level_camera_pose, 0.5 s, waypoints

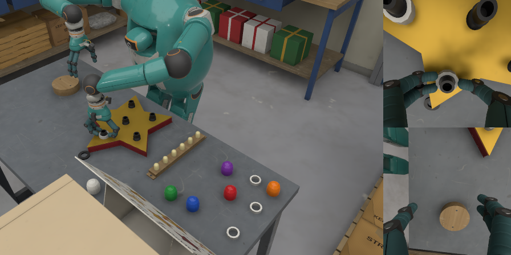R -452 805 1312, 0 100 0, -48 0 -88, 115, tips 0 -67 145, 12 65 147, -12 66 147. L -322 912 990, 1 100 0, 94 -1 -35, 33, tips 0 27 129, 12 -23 130, -12 -24 130. Base. Camera 948, 1 66 75, 100 -1 0
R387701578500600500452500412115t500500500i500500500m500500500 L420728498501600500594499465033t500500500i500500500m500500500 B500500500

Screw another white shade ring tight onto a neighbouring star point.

R387701578500600500452500412116m500500499 L420728498501600500522500402017t500482492i500516493m500517493
